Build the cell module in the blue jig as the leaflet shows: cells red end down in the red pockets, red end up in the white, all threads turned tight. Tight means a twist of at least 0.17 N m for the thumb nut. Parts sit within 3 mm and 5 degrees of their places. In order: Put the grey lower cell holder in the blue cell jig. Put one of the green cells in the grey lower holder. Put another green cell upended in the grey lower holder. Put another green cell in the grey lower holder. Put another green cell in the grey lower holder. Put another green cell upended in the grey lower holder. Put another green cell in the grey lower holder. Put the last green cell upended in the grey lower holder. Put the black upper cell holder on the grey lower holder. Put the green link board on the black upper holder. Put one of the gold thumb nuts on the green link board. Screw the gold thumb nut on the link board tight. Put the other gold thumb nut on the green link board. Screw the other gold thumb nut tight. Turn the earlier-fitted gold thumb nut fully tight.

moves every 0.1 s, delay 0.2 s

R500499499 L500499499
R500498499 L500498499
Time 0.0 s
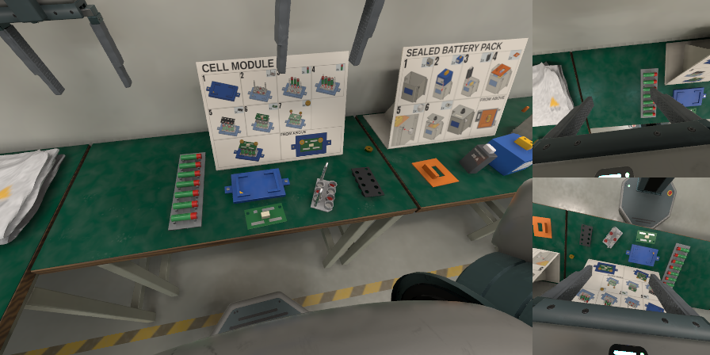C552 R524543349500600500403500477128e604493329 L405561361500600500597500522128e366508287

R500494499e499496502 L500494499e501496502
R501488499e499490501 L501488499e501490502
R501482498e499483501 L501482499e501483502
R501477498e499479501 L501477498e501479502
R500472498e498476501 L500471498e502476502
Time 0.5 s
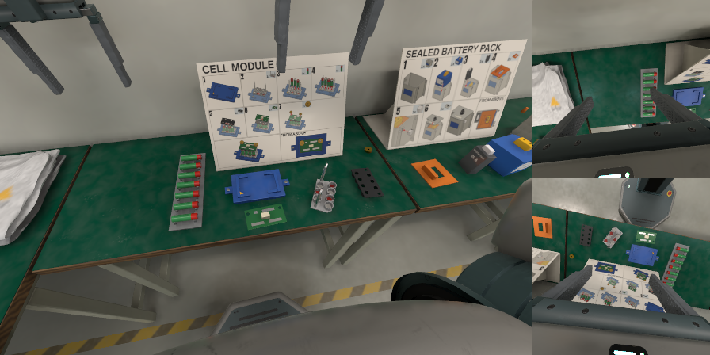C553 R523543349500600500403500477128e604492329 L405561361500600500597500522128e366508287

R500470499e497475501 L500469499e503475503
R500472499e498476502 L500471499e502476503
R500472499e498476502 L501473499e502475503
R500473499e498476502 L501474499e502475502
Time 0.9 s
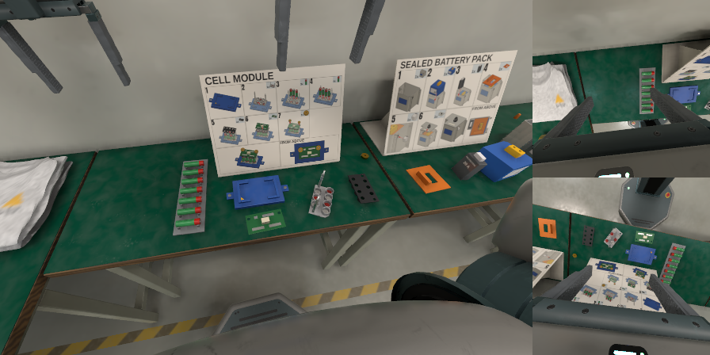C552 R523542349500600500403500477128e604492328 L405560361500600500597500522128e366507287

R501475499e499476502 L501475499e502476502
R501475499e499476502 L500474499e501476503
R501474499e499475502 L500473499e501476503
R500473499e498475502 L500473499e501475502
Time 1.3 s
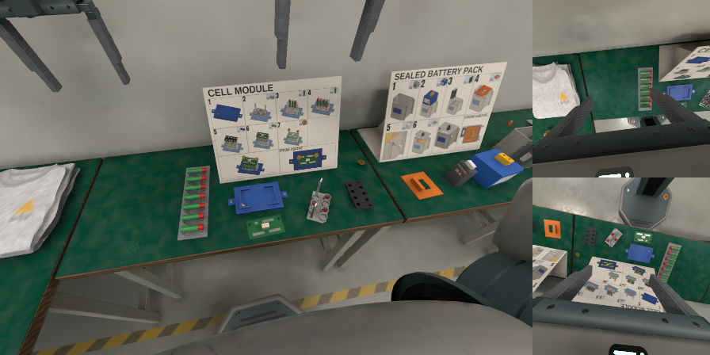C552 R523542349500600500403500477128e604491328 L405559361500600500597500522128e366506287

R500473499e498475501 L501473499e502475502
R500474498e498476501 L501474498e502476502
R500476498e499477502 L501475499e501477502
R500474498e499476502 L500474499e501476503
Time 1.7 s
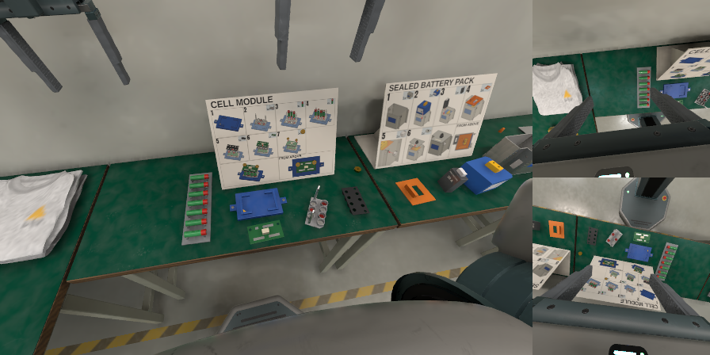C552 R524542349500600500403500477128e604492328 L405559361500600500597500522128e366507287

R501473499e499475502 L500473499e501475503
R501472499e499474502 L500472499e501475502
R501473499e499474502 L501473498e501475502
R500473499e498474502 L501473498e502474502
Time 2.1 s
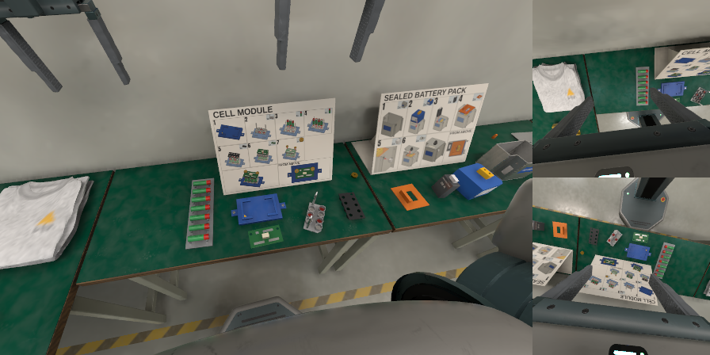C552 R523542349500600500403500477128e604492328 L405559361500600500597500522128e366507287

R500474499e498475502 L500474498e502475502
R500474499e498476502 L500473499e502476503
R500476498e499477502 L500475499e501477503
R500479498e500478503 L501479499e500478503
